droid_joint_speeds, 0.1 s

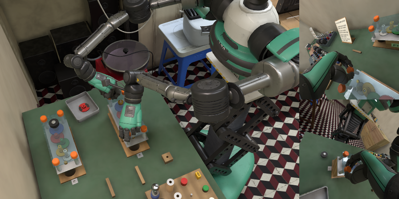R joints 80 26 -90 52 114 -100 -125, 494 -168 144, 0 0 -100, -87 49 0, 14, tips 14 33 123, 24 62 125, 6 63 124, -10 43 56, -22 42 51. L joints 97 8 -116 86 69 -91 137, 492 35 143, 0 0 -100, -56 -83 0, 14, tips 16 -33 124, 24 -61 125, 5 -63 125, -10 -43 56, -22 -42 51. Torso joints 326. Base. Camera 664 627 1085, -26 -58 -77, -91 41 0

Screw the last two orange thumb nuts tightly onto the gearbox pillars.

[-0.27, 0.82, 0.36, 0.98, 0.19, 1.12, 1.83, 1.00, 0.000, 0.000, 0.000, 0.000, 0.000, 0.000, 0.000, 0.000, 0.000, 0.000, 0.000, 0.000, 0.000, 0.000, 0.000, 0.24, 0.56, -0.23, 0.87, -0.84, 0.94, -1.14, 1.00, 0.000, -0.011, 0.000, 0.000, 0.000, 0.000, 0.000, 0.000, 0.000, 0.000, 0.000, 0.000, 0.000, 0.000, 0.000, 0.000, 0.000, 0.000, 0.00]
